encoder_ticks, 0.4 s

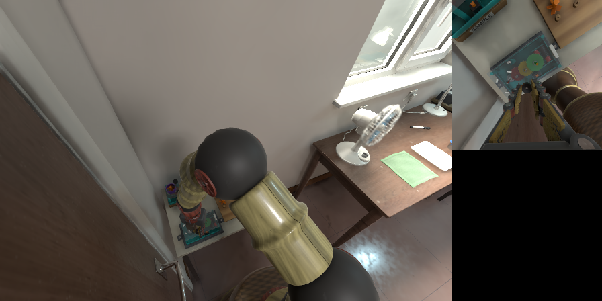R joints -34 11 41 106 0 22 -127, 395 245 94, 0 0 -100, -32 -95 1, 22. Torso joints 267. Camera 54 181 977, 66 -12 -74, -17 -99 0
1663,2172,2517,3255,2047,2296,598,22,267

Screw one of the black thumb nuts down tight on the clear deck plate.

1662,2171,2519,3257,2041,2291,1100,13,267
